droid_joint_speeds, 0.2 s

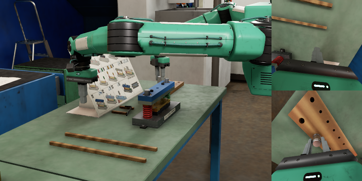R joints 99 50 -119 79 -80 70 -34, 667 -412 59, 0 0 -100, -87 50 0, 31. L joints 96 34 -105 74 -83 80 -52, 715 249 122, 0 1 -100, 100 0 0, 0. Torso joints 653. Base. Camera -46 1349 513, 42 -87 -26, -90 -43 -3

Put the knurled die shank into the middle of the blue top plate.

[0.01, 0.00, 0.00, 0.02, 0.00, 0.01, 0.01, 1.00, 0.00, 0.00, 0.00, 0.00, 0.00, 0.00, 0.00, 1.00, 0.000, 0.000, 0.000, 0.00]
